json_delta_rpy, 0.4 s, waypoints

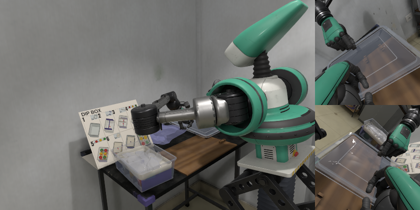R 428 -162 922, 0 3 -100, 1 100 3, 3, tips 18 33 106, 19 58 108, 6 45 63, -10 43 56, -22 42 51. L 429 24 918, 1 -2 -100, 0 100 -2, 3, tips 18 -34 107, 18 -58 108, 7 -45 63, -10 -43 56, -22 -42 50. Base. Camera -325 865 1341, 74 -63 -24, -66 -75 -5

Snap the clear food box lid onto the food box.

{"right": {"position": {"x": -7.2, "y": 162.7, "z": -0.1}, "rotation": {"roll": 0.5, "pitch": -0.1, "yaw": -2.1}, "grip": 0.00, "thumb": {"thumb_x": 0.2, "thumb_y": 7.0, "thumb_z": -3.7}, "index": {"index_x": 0.9, "index_y": -7.2, "index_z": -4.1}, "middle": {"middle_x": 0.0, "middle_y": -0.7, "middle_z": -0.2}, "ring": {"ring_x": -0.3, "ring_y": -0.6, "ring_z": -0.2}, "little": {"little_x": 0.4, "little_y": 0.0, "little_z": -0.1}}, "left": {"position": {"x": 0.8, "y": 162.7, "z": -0.1}, "rotation": {"roll": -0.1, "pitch": 0.9, "yaw": -2.6}, "grip": 0.00, "thumb": {"thumb_x": 0.5, "thumb_y": -8.7, "thumb_z": -4.4}, "index": {"index_x": 1.3, "index_y": 6.7, "index_z": -3.9}, "middle": {"middle_x": 0.0, "middle_y": 0.4, "middle_z": 0.3}, "ring": {"ring_x": -0.1, "ring_y": -0.3, "ring_z": -0.2}, "little": {"little_x": 0.6, "little_y": 0.4, "little_z": 0.3}}, "base": {"forward": -0.1, "left": 0.0, "turn_left": 0.0}}
